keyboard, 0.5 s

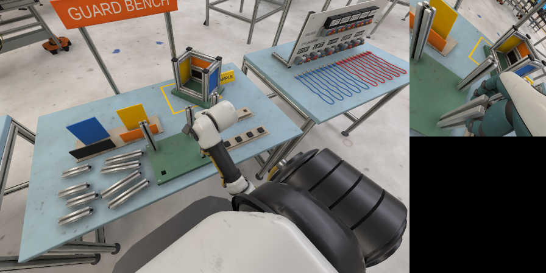R -9 541 400, 0 100 0, -42 0 91, 24, tips 15 25 124, 24 64 125, 7 64 126, -10 43 56, -22 42 51. Base. Head -35 55. Camera 766, 0 82 57, 100 0 0

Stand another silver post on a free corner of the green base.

> f18 w2 x15
